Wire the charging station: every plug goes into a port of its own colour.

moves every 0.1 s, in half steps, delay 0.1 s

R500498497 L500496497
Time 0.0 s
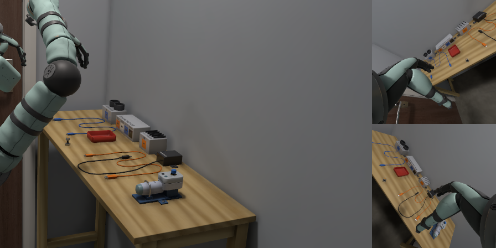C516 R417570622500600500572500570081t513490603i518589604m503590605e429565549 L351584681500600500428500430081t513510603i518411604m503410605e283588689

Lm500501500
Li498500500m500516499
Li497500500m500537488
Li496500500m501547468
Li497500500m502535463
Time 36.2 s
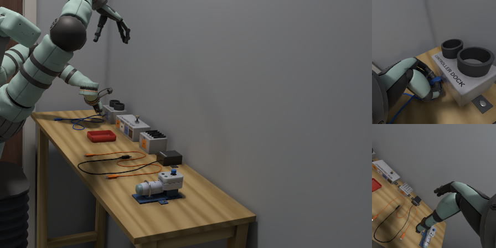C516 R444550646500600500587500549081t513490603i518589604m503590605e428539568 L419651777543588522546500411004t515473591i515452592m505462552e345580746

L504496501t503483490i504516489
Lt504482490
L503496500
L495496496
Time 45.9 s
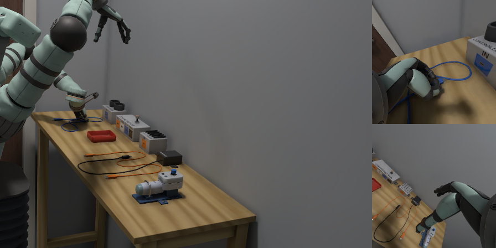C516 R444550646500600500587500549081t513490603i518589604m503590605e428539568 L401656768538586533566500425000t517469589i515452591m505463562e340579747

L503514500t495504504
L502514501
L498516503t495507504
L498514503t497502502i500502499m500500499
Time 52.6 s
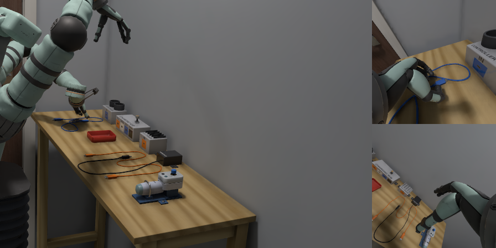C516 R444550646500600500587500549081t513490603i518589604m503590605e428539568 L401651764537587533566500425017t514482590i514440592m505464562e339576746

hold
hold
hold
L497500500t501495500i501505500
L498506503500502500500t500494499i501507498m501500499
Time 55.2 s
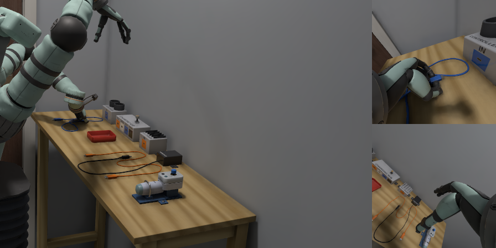C516 R444550646500600500587500549081t513490603i518589604m503590605e428540568 L402658767540586531562500421005t515472590i515446591m505464562e339580747

Lt501490495i502512495
Lt501491495m500500497
Lm500500497
Lt501490496i501510496
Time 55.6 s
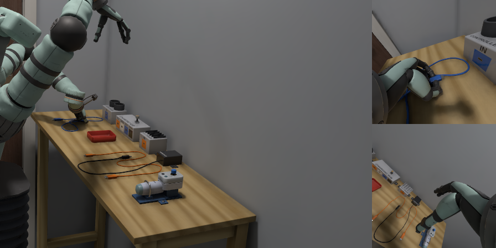C516 R444550646500600500587500549081t513490603i518589604m503590605e428540568 L402658767540586531562500421002t515471589i516449590m506464558e339580747

Li501511496m500500497
Lt501490495
hold
Lt501489494i501512494m500499498
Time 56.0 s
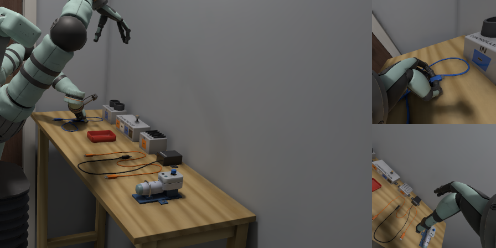C516 R444550646500600500587500549081t513490603i518589604m503590605e428539568 L402658767540586531562500421002t515471590i516449591m506464555e339580747

hold
L502498497
L501492496
L502478497
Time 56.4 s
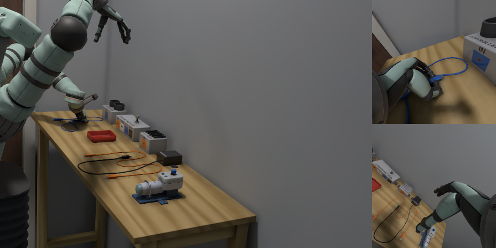C516 R444550646500600500587500549081t513490603i518589604m503590605e428540568 L402657767540586531561500421002t515471590i515449591m506463553e339580747

L504466501500502500500e496484495
L512462504501502498500e499482494
L523464506501502496500e509488494
L529478508501504496500e515496496
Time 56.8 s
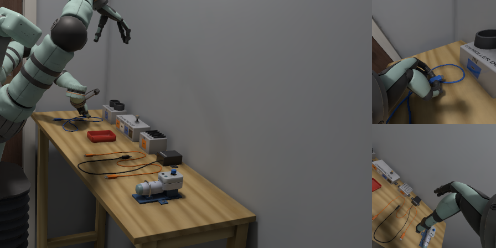C516 R444550646500600500587500549081t513490603i518589604m503590605e428539568 L404651768541586531560500420002t515471590i515450591m506463553e338577746

L529490511e518502498
L519498508501502498500
L508502503
L503502500
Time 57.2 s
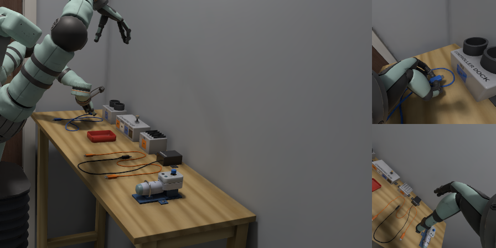C516 R444550646500600500587500549081t513490603i518589604m503590605e428539568 L410650771543585530559499419002t515471590i515450591m506463553e341577746

hold
L500498497
hold
hold
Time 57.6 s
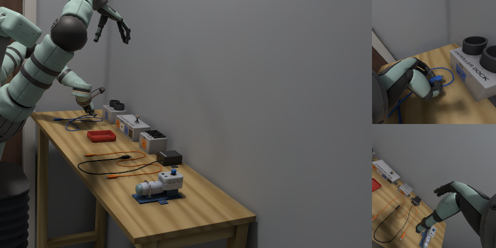C516 R444550646500600500587500549081t513490603i518589604m503590605e428539568 L410651771543585530559499419002t515471590i515450591m506463553e342577746

hold
L508498503502502501500t501485491i503515491
L517500510503504500500t501484491i503516491m500499499
L527502514503506500500
L530502517504508501500t502483490i503516490
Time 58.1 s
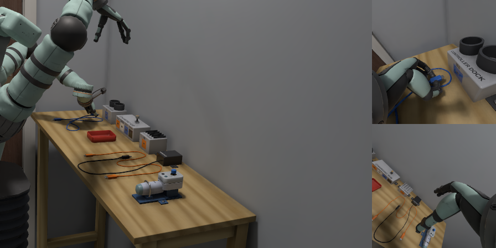C516 R444550646500600500587500549081t513490603i518589604m503590605e428539568 L412651772543585530558500418002t515471590i515450591m506462553e343578746

L522500511
L511498505
L506496502
L503496500
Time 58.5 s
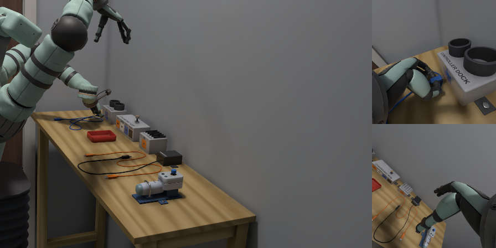C516 R444550646500600500587500549081t513490603i518589604m503590605e428539568 L417652775544585530555501416003t515471590i515450592m506462552e347579745

hold
hold
hold
L500494500
L500492500
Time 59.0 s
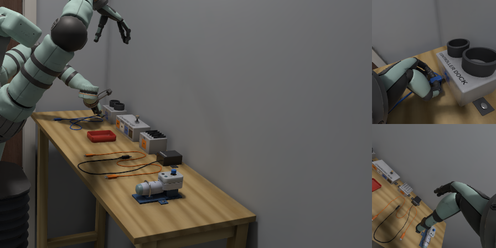C516 R444550646500600500587500549081t513490603i518589604m503590605e428539568 L418652775544585530555501416003t515471590i515450592m506462552e347579745

L503494500
L506496502
L508496503
L508496503
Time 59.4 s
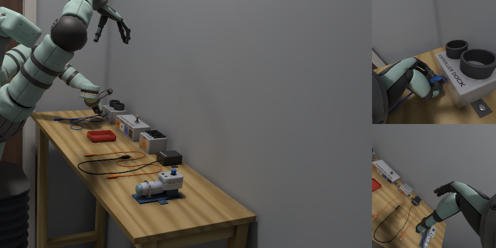C516 R444550646500600500587500549081t513490603i518589604m503590605e428539568 L419651776544585530555501416003t515471590i515450592m506462552e348579745

L509496501
L510496503
hold
hold
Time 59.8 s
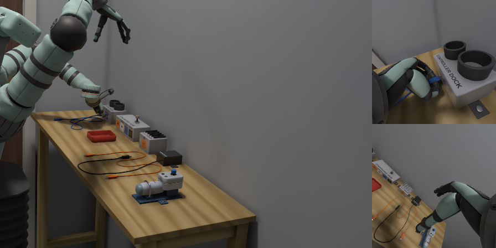C516 R444550646500600500587500549081t513490603i518589604m503590605e428539568 L420651777544585530555501416003t513471590i515450592m506462552e349580745

hold
hold
hold
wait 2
L497496498
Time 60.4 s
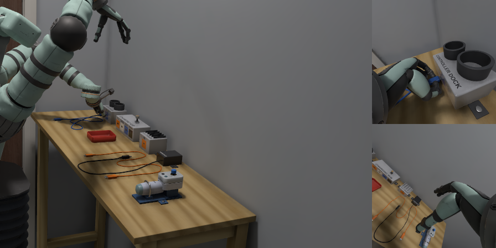C516 R444550646500600500587500549081t513490603i518589604m503590605e428539568 L420651777544585530555501416003t513471590i515450592m506462552e349580745

L490496493
L489498492
L491496496
hold
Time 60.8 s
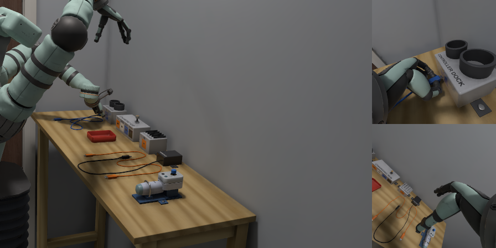C516 R444550646500600500587500549081t513490603i518589604m503590605e428539568 L419652776544585530555501416002t515471590i515450592m506462552e348579745

hold
L498496496
hold
hold
hold
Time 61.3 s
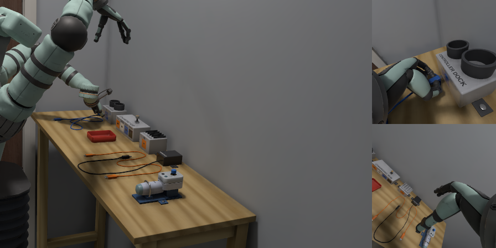C516 R444550646500600500587500549081t513490603i518589604m503590605e428539568 L418651776544585530555501416002t515471590i515450592m506462552e347579745

hold
L497500500506508495500
L498504503511516491500
L502502504507512493500
L506498502
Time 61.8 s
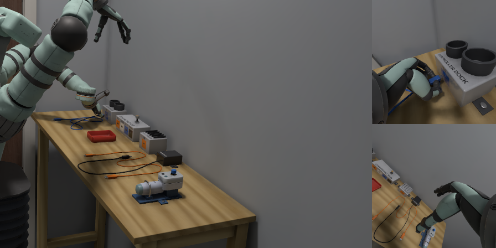C516 R444550646500600500587500549081t513490603i518589604m503590605e428539568 L418652776549581531549504413002t515471590i515450592m506462552e345580746

L509498501
L508496503
L508494503
L509496501
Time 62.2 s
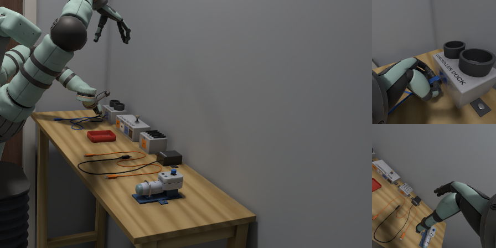C516 R444550646500600500587500549081t513490603i518589604m503590605e428539568 L420652777550581531548503413002t514471590i515450592m506462552e346581746

Lt505483490
hold
L506496502
hold
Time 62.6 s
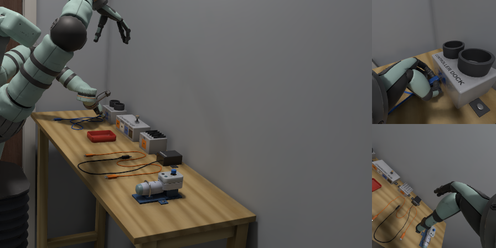C516 R444550646500600500587500549081t513490603i518589604m503590605e428539568 L420653777550581531548503413002t514471590i515450591m506462552e346581746

hold
hold
hold
hold
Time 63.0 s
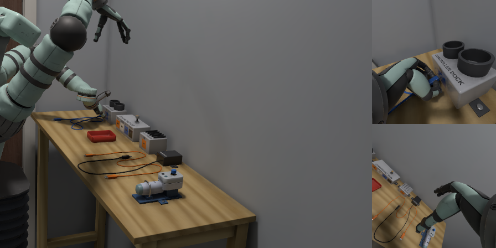C516 R444550646500600500587500549081t513490603i518589604m503590605e428539568 L420653777550581531548503413002t515471590i515450591m506462552e347581746

hold
hold
L498494496
L490496493
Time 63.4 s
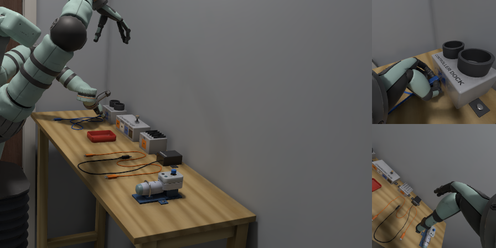C516 R444550646500600500587500549081t513490603i518589604m503590605e428539568 L420652777550581531548503413002t515471590i515450591m506462552e347581746

L489498492
L490496493
hold
L495496496
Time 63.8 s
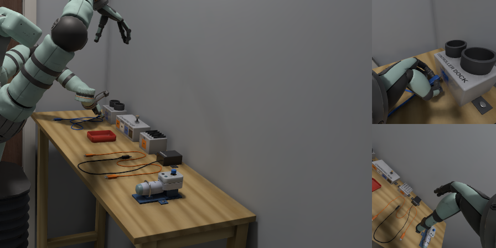C516 R444550646500600500587500549081t513490603i518589604m503590605e428539568 L419653776550581531548503412002t516470590i515450591m506462552e345581746

hold
hold
hold
L495496489
L490496480
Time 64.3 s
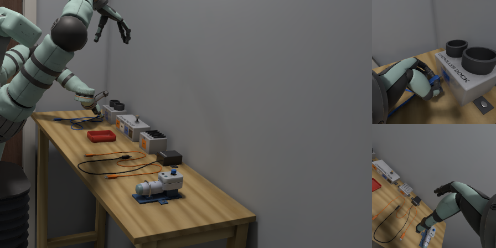C516 R444550646500600500587500549081t513490603i518589604m503590605e428539568 L418653776550581531548503412002t516470590i515450591m506462552e345581746

L489498467498500503500
L493500455494498505500
L501502451491498509500
L507506453490498510500
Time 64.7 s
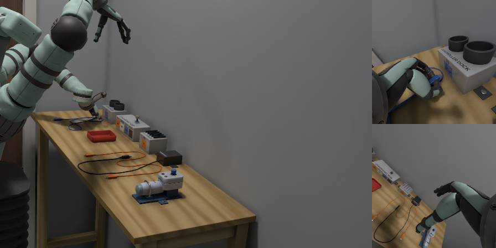C516 R444550646500600500587500549081t513490603i518589604m503590605e428539568 L416653769548582529549502413002t516470590i515450591m506462552e345579746

L506512467493498507500
L503516482495500504500
L499514492
L497506498
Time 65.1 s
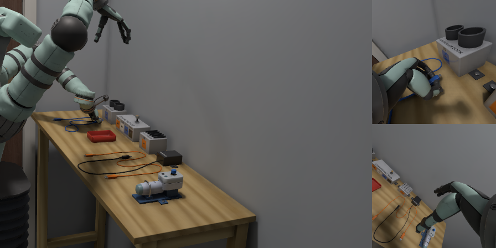C516 R444550646500600500587500549081t513490603i518589604m503590605e428539568 L418656763544586525550501413002t516470590i515450591m506462552e350580745

L498500499
hold
hold
Lt501484491
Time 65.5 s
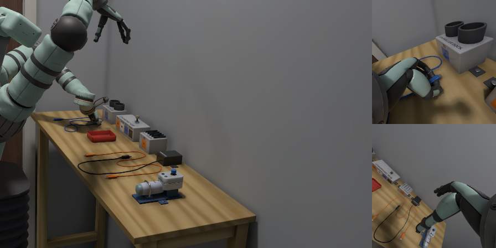C516 R444550646500600500587500549081t513490603i518589604m503590605e428539568 L417658762543587525549500413002t517470590i515450591m506462552e350580745

hold
Lt501488493i503512493
Lt501496498i501505498
Lt500501500i500499500
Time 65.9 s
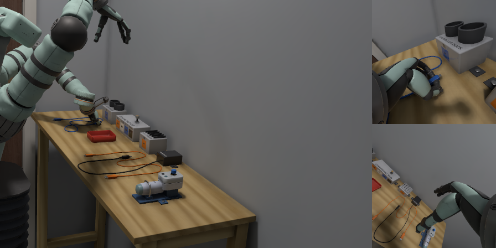C516 R444550646500600500587500549081t513490603i518589604m503590605e428539568 L418658762543587525549500413002t516470590i515450591m506462552e350580745

Lt500501500
Lt500502500i500498500
Lt500502500i500497500
Lt500505501i500495500m500501501
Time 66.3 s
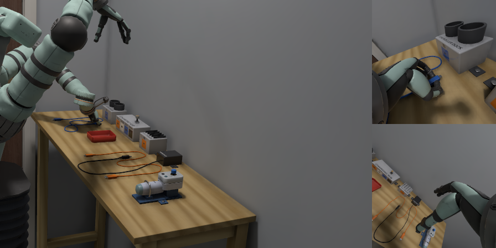C516 R444550646500600500587500549081t513490603i518589604m503590605e428539568 L418658762543587525549500413005t516473590i515449591m506462552e350580745

Lt499505501i499494501m500501505
Lt498505501i499495501m500502506
Lt497504500i499496501m500501506
Lt497504500m500500505
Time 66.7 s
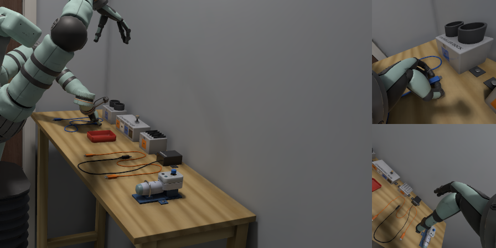C516 R444550646500600500587500549081t513490603i518589604m503590605e428539568 L417658762544587525549500413010t516476591i515444591m506463555e350580745

hold
L498498499500498500500t499500500i499500500m500500502
L497498498500494500500t500492498i501507498m499500500
L495498496500490500500t501485495i502514494m500500497
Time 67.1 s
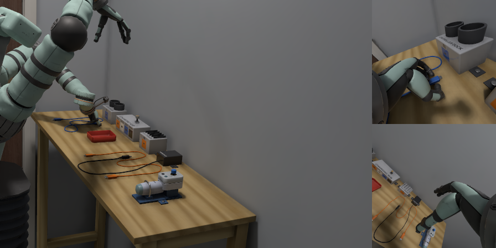C516 R444550646500600500587500549081t513490603i518589604m503590605e428539568 L417658762543587525549500413014t514479590i514442591m506463561e350580745

L495498496500490500500t502481492i503517491
L496498495501490498500t500505502i499495502m500500502
Lt500507502i499493503
L500500497t500509502i496492503
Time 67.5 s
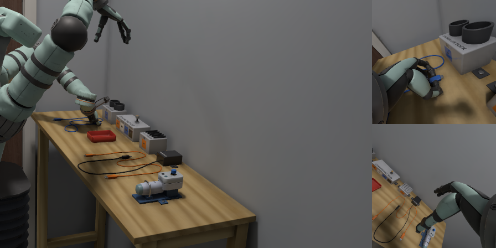C516 R444550646500600500587500549081t513490603i518589604m503590605e428539568 L417658762542586528556500417002t515471589i519449589m505464560e352580744

Lt499508502i497496501
Li498498501
hold
Li499499501
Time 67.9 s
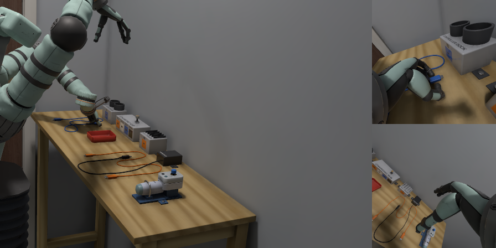C516 R444550646500600500587500549081t513490603i518589604m503590605e428539568 L417658762542586529557500418013t515479590i515444591m505464562e352580744

Lt499502501
L496500499499508502500t499501501
L494496501499518502500
L495496504500518500500t498500501
L495498504501514498500i499499501
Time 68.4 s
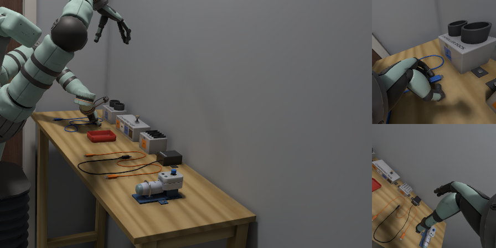C516 R444550646500600500587500549081t513490603i518589604m503590605e428539568 L417658762543587525551500414014t515480591i514444592m505464562e350580745

L497502500500508500500t498499500
L497504500502504501500t498498499
hold
L498504499500500500500
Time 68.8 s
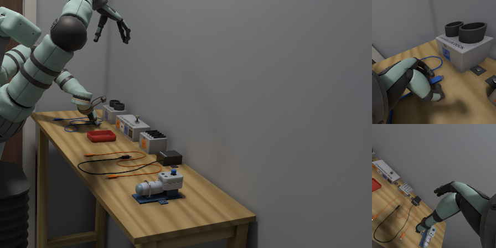C516 R444550646500600500587500549081t513490603i518589604m503590605e428539568 L416657762545587522545500411014t515480591i514443592m505464562e347580746

Lt499498500
hold
Lt500497500i500503500
Lt500495500i500505500
hold
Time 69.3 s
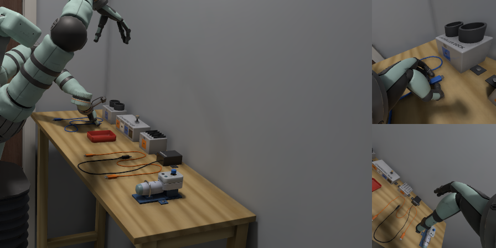C516 R444550646500600500587500549081t513490603i518589604m503590605e428539568 L416658762545586523545500411011t514477590i514444591m505464562e347580746

Li501505500
Li501505500
Lt500498500
Lt499498500i500505500
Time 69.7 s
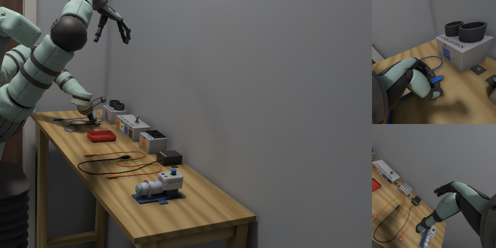C516 R444550646500600500587500549081t513490603i518589604m503590605e428539568 L416658762545586523545500411005t515474590i515450591m505464562e347580746

Lt500500499i500502499
Lt500495498i501506497m500500498
Lt501490495i502509494m500500497
Lt501489496i502509495
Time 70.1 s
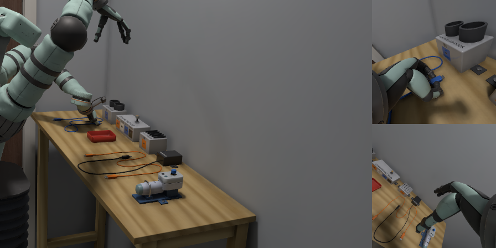C516 R444550646500600500587500549081t513490603i518589604m503590605e428539568 L416658762545586523545500411004t515474590i516452591m505464562e347580746

Lt501488495i502511494m500500497
Lt500488495
Lm500500497
hold
